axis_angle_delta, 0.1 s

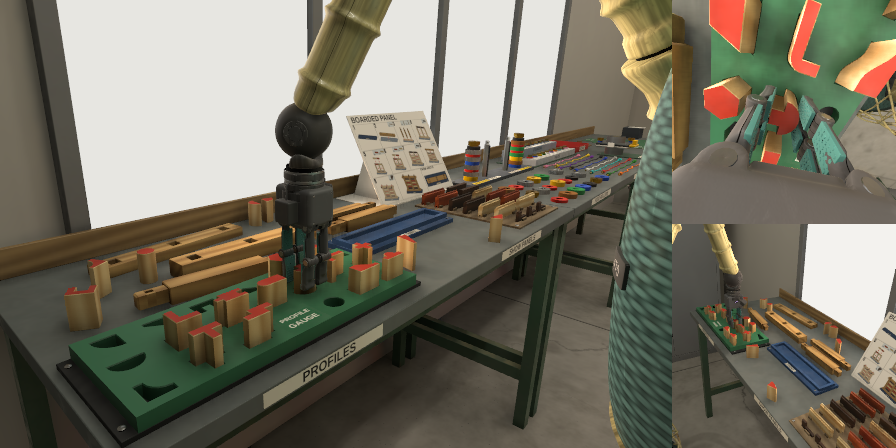R 621 -113 53, 1 0 -100, -94 34 -1, 31. Base. Camera 300 518 354, 37 -88 -29, -92 -39 1

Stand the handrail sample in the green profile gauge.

position: 0.0 0.0 -0.1; gripper: 4.1
base: 0.0 0.0 0.0
